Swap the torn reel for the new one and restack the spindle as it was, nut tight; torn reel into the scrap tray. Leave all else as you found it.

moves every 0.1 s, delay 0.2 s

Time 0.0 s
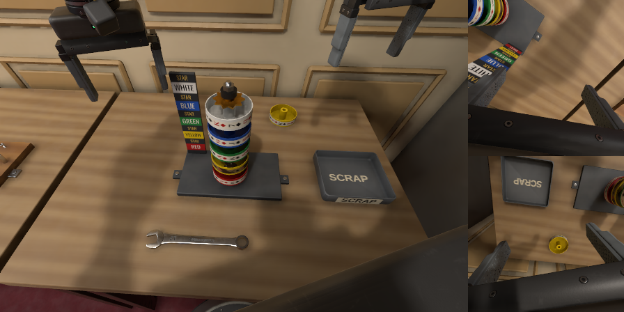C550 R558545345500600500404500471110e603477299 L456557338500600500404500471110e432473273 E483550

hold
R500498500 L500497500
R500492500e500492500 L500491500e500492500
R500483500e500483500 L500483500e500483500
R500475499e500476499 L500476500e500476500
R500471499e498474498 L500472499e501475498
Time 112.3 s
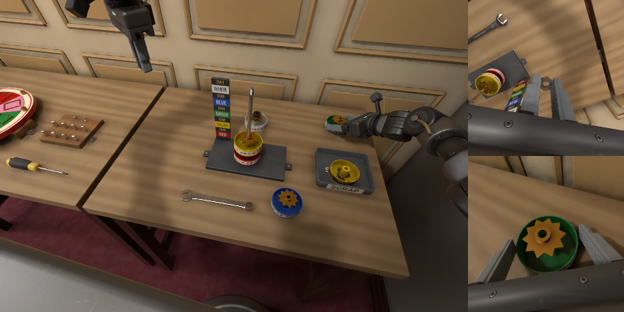C550 R599637407461557572588500547091e613581297 L451565373500600500438500579016e414489322 E515550

hold
hold
R500499499500500500489
hold
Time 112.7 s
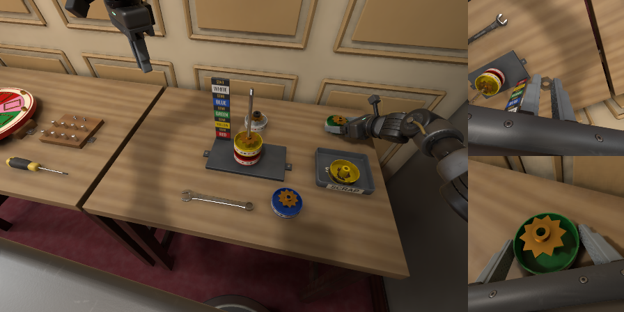C550 R599639407461557572588500547091e611581298 L451565373500600500438500579016e414489322 E515550

hold
R500500500
hold
hold
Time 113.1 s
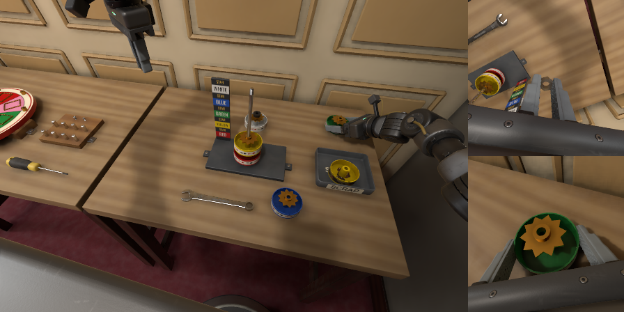C550 R599639407461557572588500547083e612581297 L451565373500600500438500579016e414489322 E515550

R500494500501500501500
R500486500501500504500
R499474501503500507500
R497464500504500510500
R494460498504500510500
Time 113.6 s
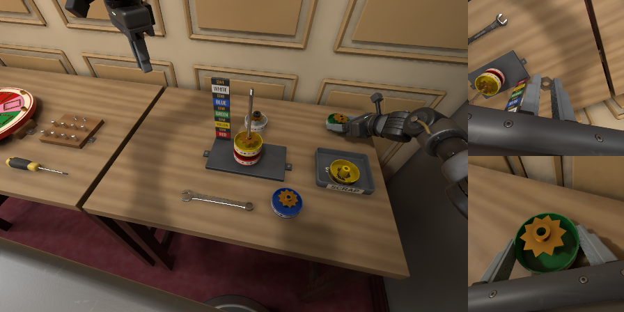C550 R599632407458553574588505547083e614581296 L451565373500600500438500579016e414489322 E515550

R489460495504499508500
R484463492503499505500
R480466490502500503500
R476469489501500502500e511505490
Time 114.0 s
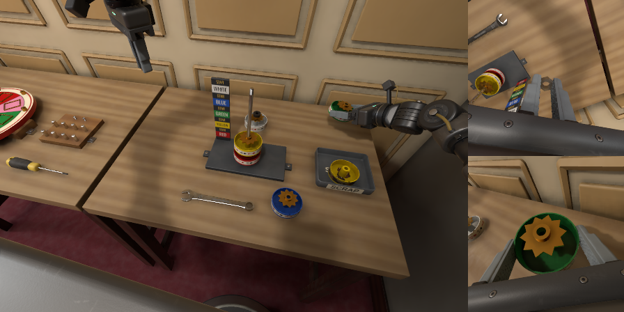C550 R595619406453545576587511548083e622581291 L451565373500600500438500579016e414489322 E515550

R474472488e507505492
R474473487500499500500
R473472487500499499500
R473472487
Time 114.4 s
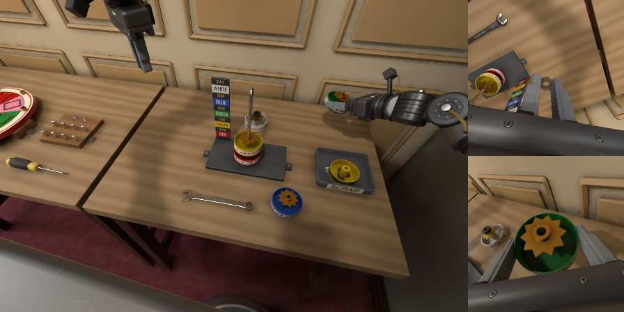C550 R584606400452544576587511548083e626582287 L451565373500600500438500579016e414489322 E515550

R473472488
R474473488499500499500
R473473487
R473473487
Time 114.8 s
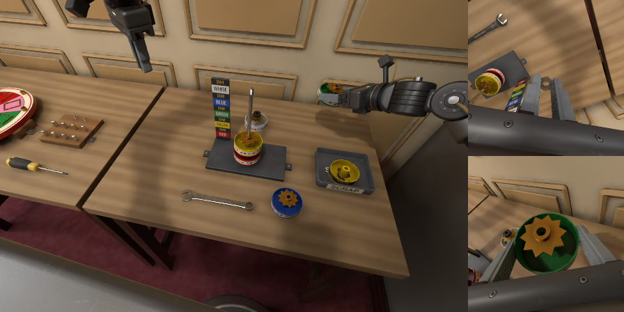C550 R574596396453545576587511548083e627580287 L451565373500600500438500579016e414489322 E515550

R473473487
R473474487500500499500
R472475487
R471476486
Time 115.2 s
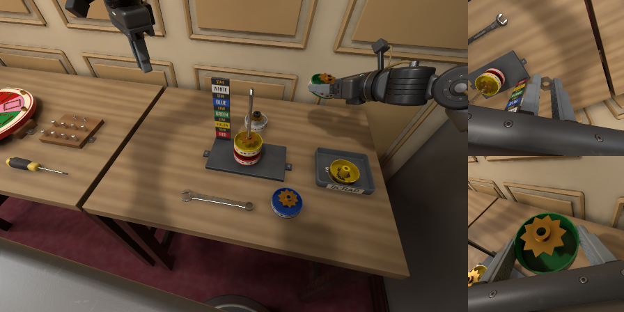C550 R562584390454546576587510547083e626576289 L451565373500600500438500579016e414489322 E515550

R471477486
R470479485499499499500
R468480485
R468483485
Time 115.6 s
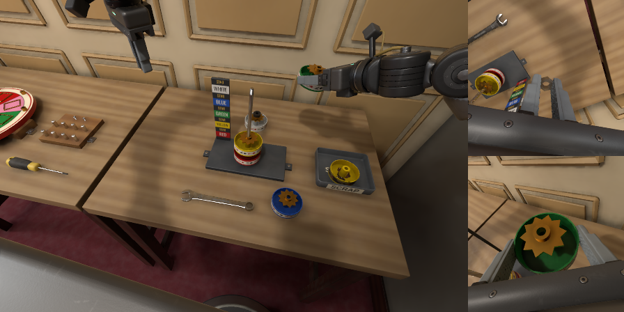C550 R550576385454547575587509548083e622571294 L451565373500600500438500579016e414489322 E515550

R467484484500500499500
R467486484
R466488483
R465490483
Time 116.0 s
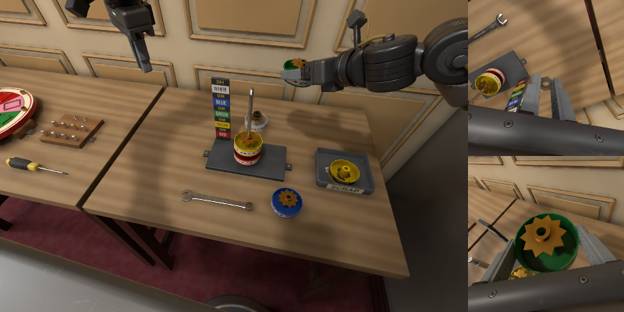C550 R539570379454548575587509548083e617566299 L451565373500600500438500579016e414489322 E515550

R465491483499499499500
R465491483
R465492483e479476512
R466493483500500499500e481470510
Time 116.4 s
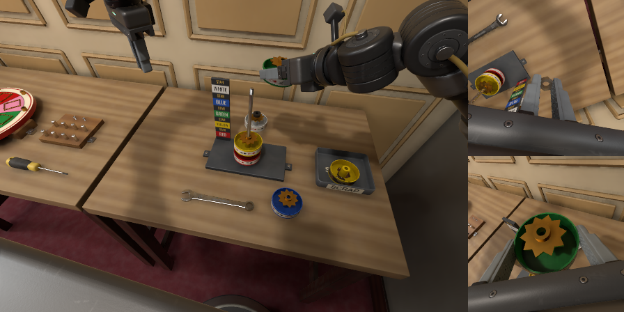C550 R525566373454549574587508548083e608560304 L451565373500600500438500579016e414489322 E515550

R469494485499500498500e482463509 Le499500500
R479501489498500495500e485462506
R489507494497500492500e488466503
R497512497497500492500e492477501
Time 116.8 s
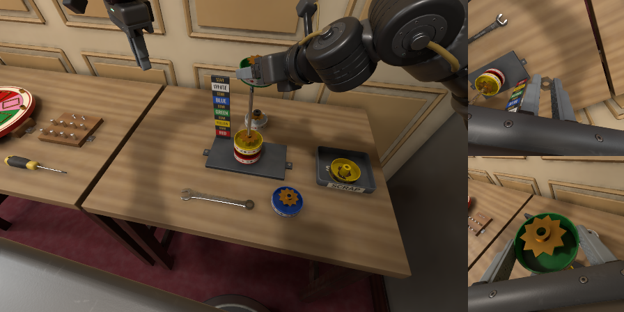C550 R513565367456551574587506548083e601547308 L451565373500600500438500579016e414489322 E515550

R501508499497500494500e493484501
Re498492500
hold
hold
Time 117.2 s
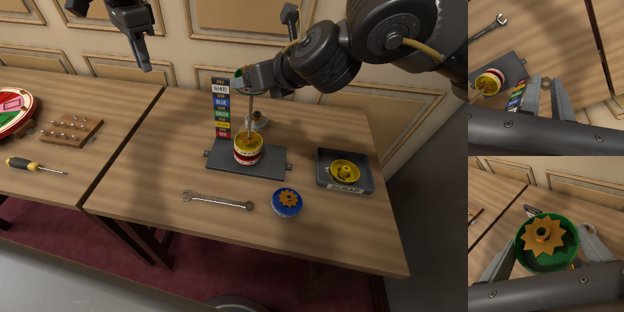C550 R512568367461558572588500548083e599540308 L451565373500600500438500579016e414489322 E515550

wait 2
R500501500
R500502499500500502500
R500504499499500503500
R500504499
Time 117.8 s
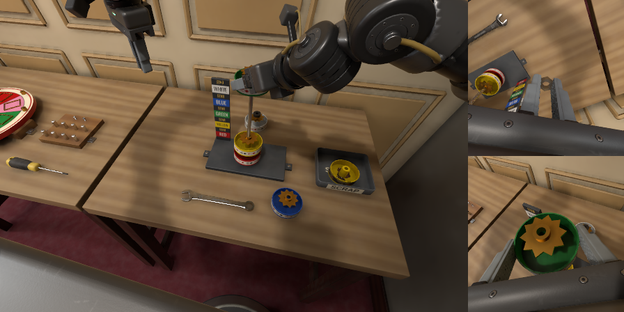C550 R512569367460557572588502548083e599541309 L451565373500600500438500579016e414489322 E515550

R500505500
R500506500
R501506500
R501505500
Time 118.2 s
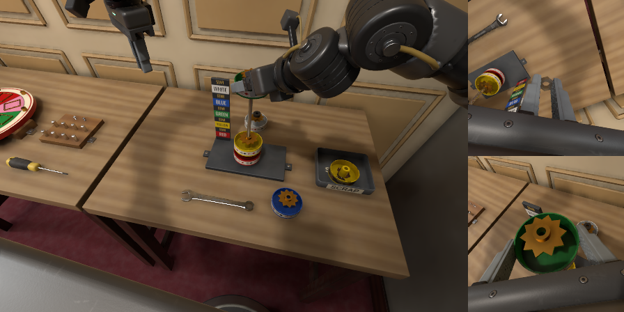C550 R512572367459557571588503548083e600543308 L451565373500600500438500579016e414489322 E515550

R501505500
R501506500
R501506500
R501505500
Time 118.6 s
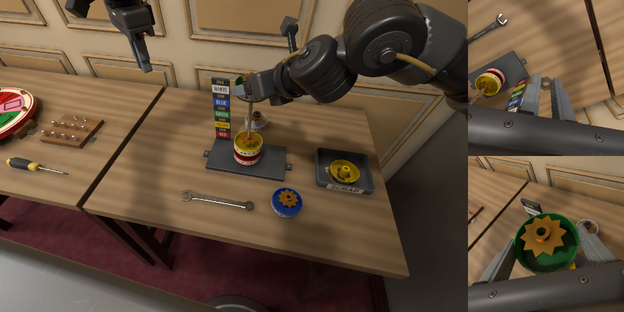C550 R512573367459557571588503548083e600545309 L451565373500600500438500579016e414489322 E515550

R501503500
hold
hold
hold
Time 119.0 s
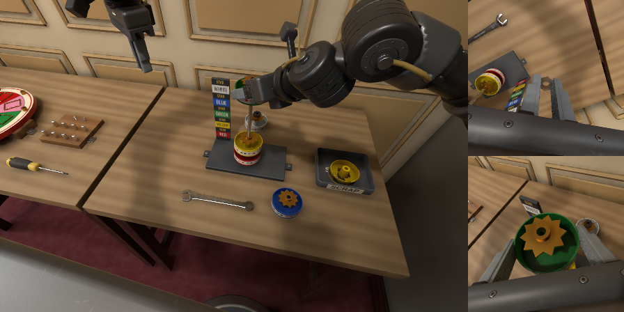C550 R512575367459557571588503548083e601546308 L451565373500600500438500579016e414489322 E515550

R501504500
R501508500
R501512500501500499500
R501514500501500498500
R501517500
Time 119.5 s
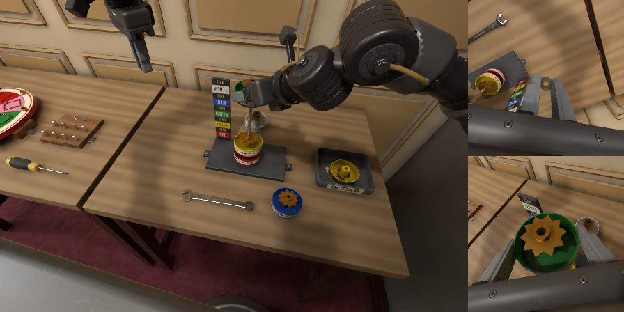C550 R512578367460557571588502548083e601548309 L451565373500600500438500579016e414489322 E515550

R500520500501500499500
R500527500501500499500
R500534500
R500540500
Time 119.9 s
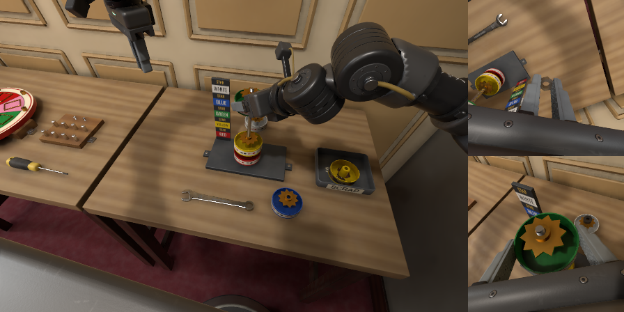C550 R512588367461557572588500548083e601554309 L451565373500600500438500579016e414489322 E515550

R500543500
R500539500
R500532499
R500523499
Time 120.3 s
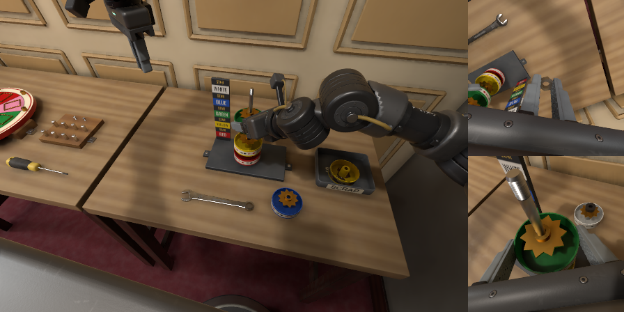C550 R512602367461557572588500548083e602568306 L451565373500600500438500579016e414489322 E515550

R500515499
R500506500
hold
hold
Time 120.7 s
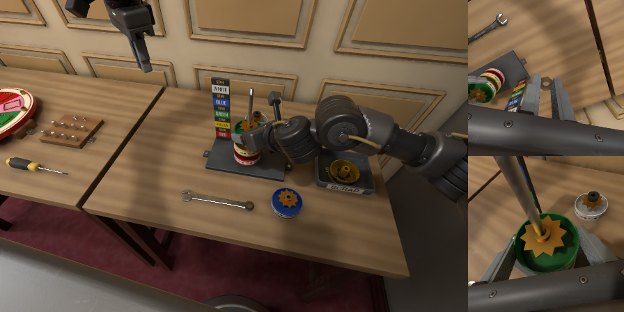C550 R512609366461557572588500548083e603574304 L451565373500600500438500579016e414489322 E515550

hold
R500500500500500500510
hold
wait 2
R500500499
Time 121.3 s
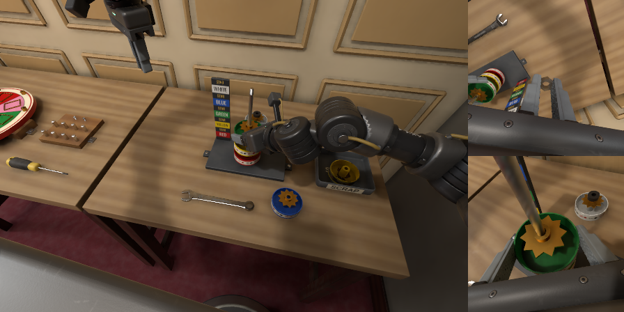C550 R512609367461557572588500548093e603574305 L451565373500600500438500579016e414489322 E515550

R502499496
R505497491500500500509
R510495482
R514494474500500500507e515491495
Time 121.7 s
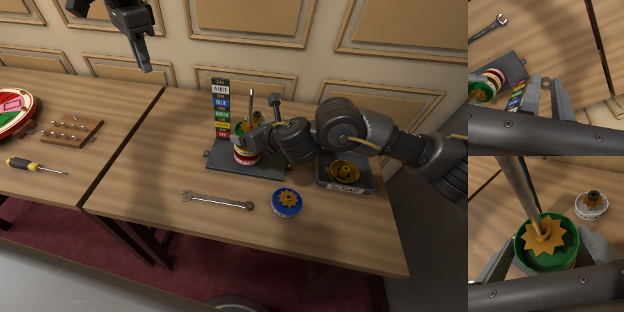C550 R513609366461557572588500548100e604574304 L451565373500600500438500579016e414489322 E515550

R518496468500498500500
R521500465500495500500
R523510465500490500500
R523517466500486500500
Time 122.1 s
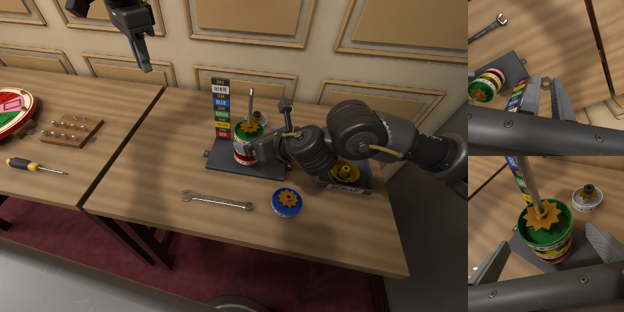C550 R519607355459557571587500549109e613572300 L451565373500600500438500579016e414489322 E515550

R524523466500484500500
R524525466500482500500
R524527466500481500500
R523525467500482500500
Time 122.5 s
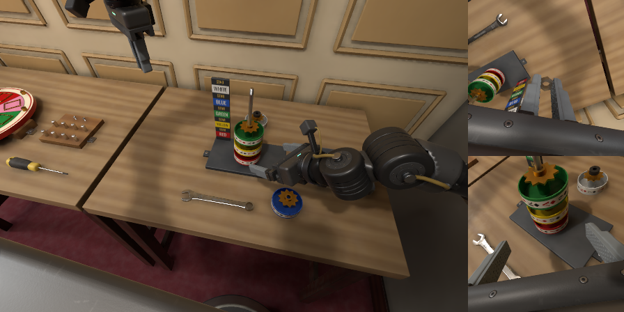C550 R527614341447557563576500565109e629582283 L451565373500600500438500579016e414489322 E515550

R521522471500484500500
R518519476500487500500
R513514483500490500500
R508509489500494500500
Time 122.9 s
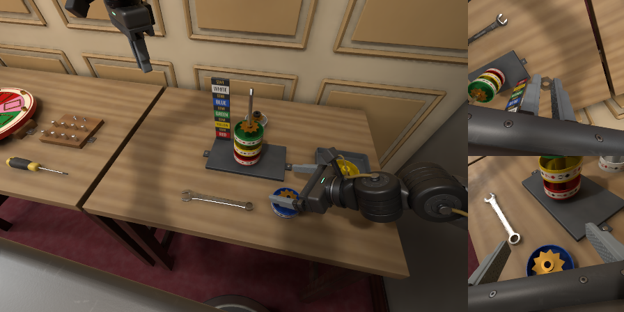C550 R536624329434557548559499581109e640586267 L451565373500600500438500579016e414489322 E515550

R503504495500497500500
hold
hold
R500500500
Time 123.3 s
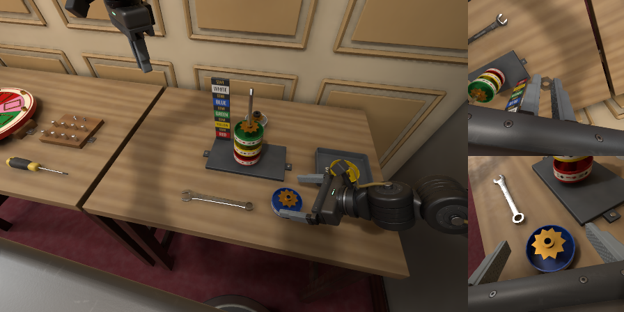C550 R539627325430557543552499585109e642587263 L451565373500600500438500579016e414489322 E515550

R500502500
R499504500499500500500
R499506501
R499506501
R499507501500500500497
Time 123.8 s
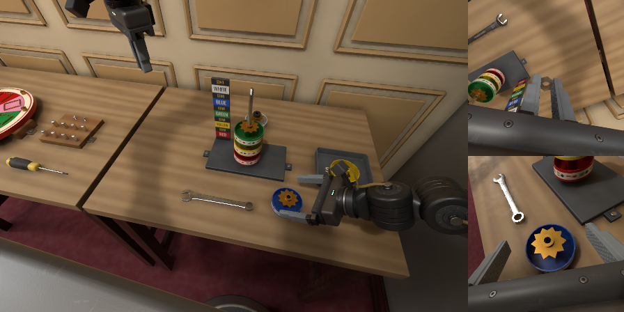C550 R539628325430557543552500585109e642587264 L451565373500600500438500579016e414489322 E515550

R499506501
R498506500
R498505500
R499506501
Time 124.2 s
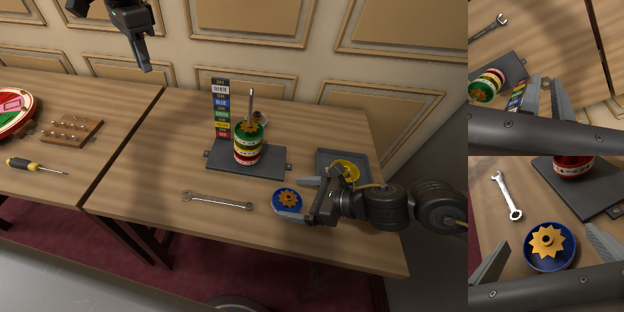C550 R539631325430557543552500585106e641589263 L451565373500600500438500579016e414489322 E515550

R499506501500500500492
R499506501
R499506500
R499506500
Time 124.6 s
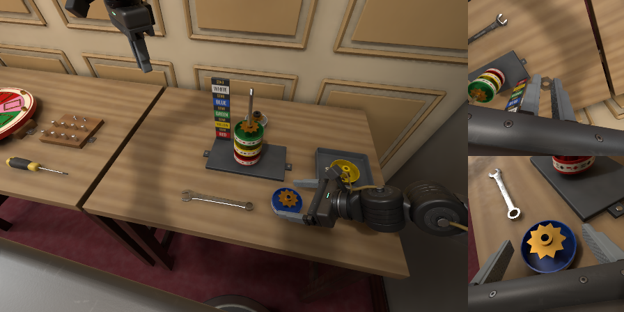C550 R538633325430557543552500585098e640591263 L451565373500600500438500579016e414489322 E515550

R499506500500500500493
R499506501
R499506501
R499506501
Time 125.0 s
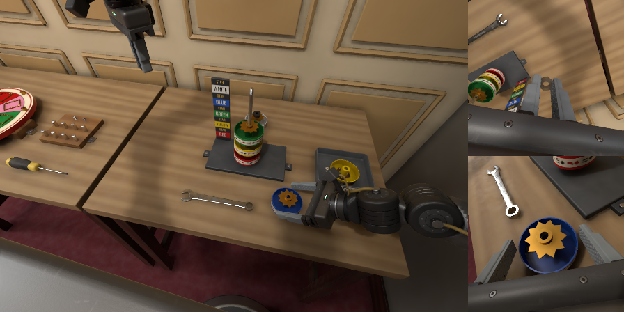C550 R538635326430557543552500585091e640592263 L451565373500600500438500579016e414489322 E515550

R499506500
R499506500
hold
hold
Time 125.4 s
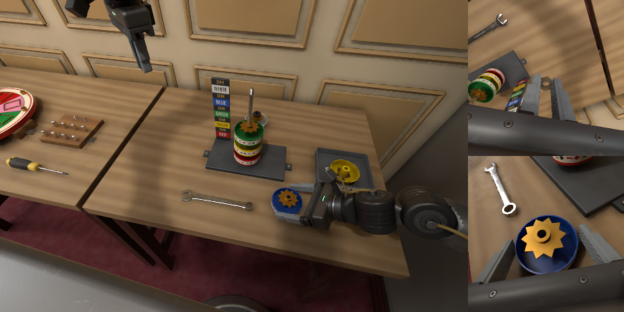C550 R537638326430557543552500585091e639594263 L451565373500600500438500579016e414489322 E515550

hold
R500500500500500500489
hold
hold
hold
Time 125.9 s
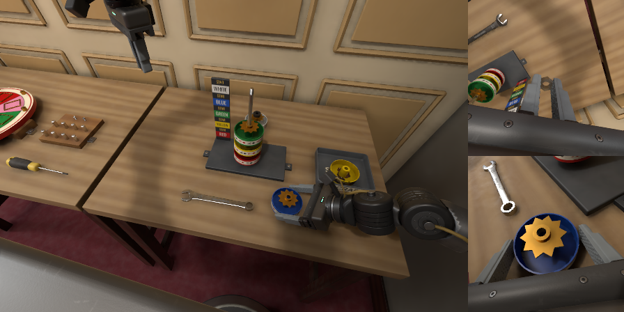C550 R537639326430557543552500585084e639594263 L451565373500600500438500579016e414489322 E515550

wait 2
R499494500499500502500
R499486500498500504500
R499474500498500507500
R499465500497500510500
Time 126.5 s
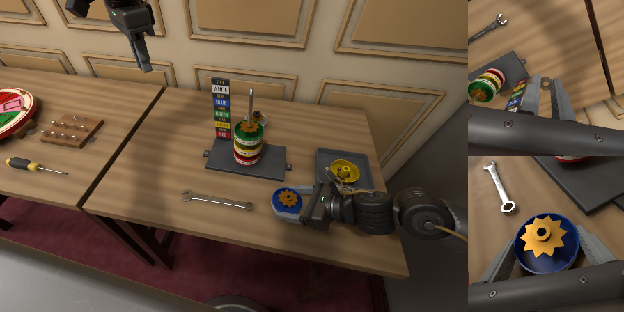C550 R537636326429556542552502585083e639593263 L451565373500600500438500579016e414489322 E515550

R498460501497501510500
R497459503498502509500e506483504
R495460505499503506500
R495461507499505504500
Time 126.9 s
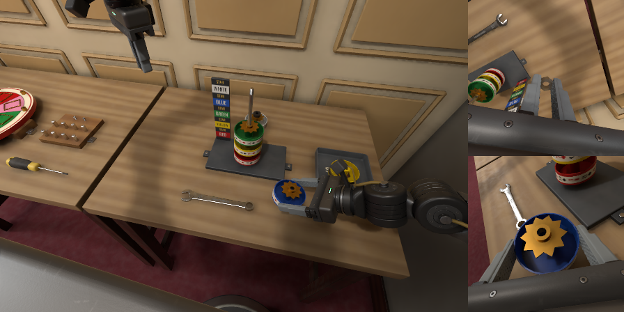C550 R536622327423548541552512584083e642588263 L451565373500600500438500579016e414489322 E515550

R494461509499506501500
R493461511500507500500
R493462511500507499500
R493463511500507499500
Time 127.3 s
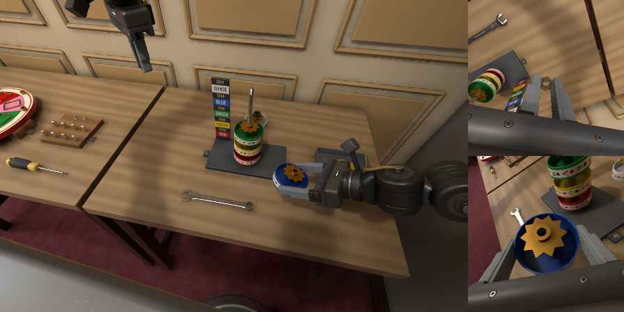C550 R535608330424547546557515581083e642580269 L451565373500600500438500579016e414489322 E515550

R493463511500507499500
R493463512501507499500
R492463513501507499500
R492464514500507499500
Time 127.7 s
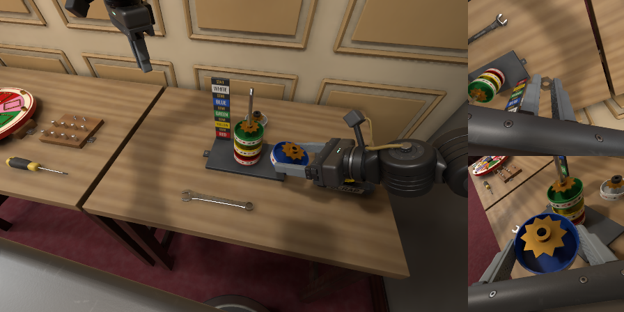C550 R531591335431548554566514574083e638569278 L451565373500600500438500579016e414489322 E515550

R490466517500508499500e483460525
R488468519500508499500
R486471522500508498500
R484473524500508498500
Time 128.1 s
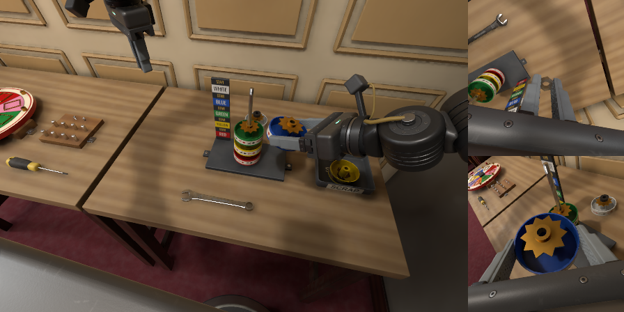C550 R528579340436548560573513567083e632554288 L451565373499600500438500579016e414489322 E515550

R482478527500508499500
R481481529501508499500
R481485530501507499500
R480488530500507499500
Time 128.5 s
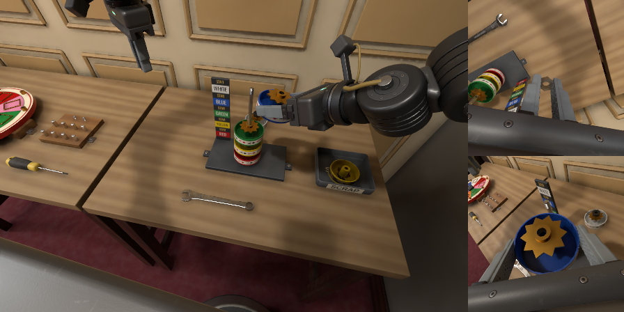C550 R522569351444550566580511559083e620542298 L451565373500600500438500579016e414489322 E515550

R481490529500507499500
R482493527500507497500
R489500519500505494500
R495507509499502492500
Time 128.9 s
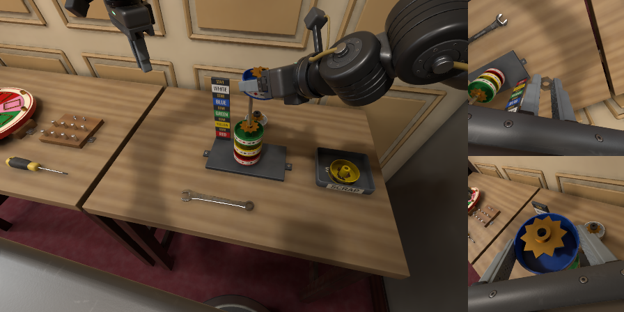C550 R514565363452551571586510551083e607537305 L451565373500600500438500579016e414489322 E515550

R500509503499501492500
R501507500499500494500
R501504499
R500502499
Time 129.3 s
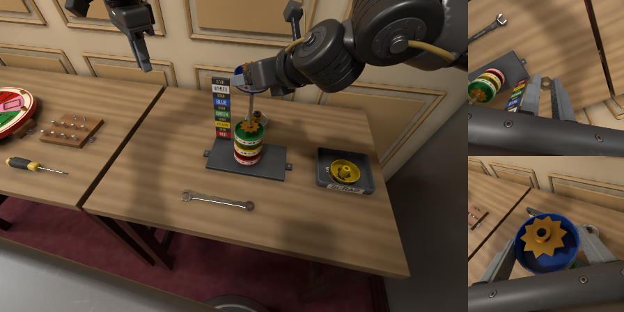C550 R512567367460556572588502548083e600533307 L451565373500600500438500579016e414489322 E515550

hold
hold
hold
R500500499500500499500
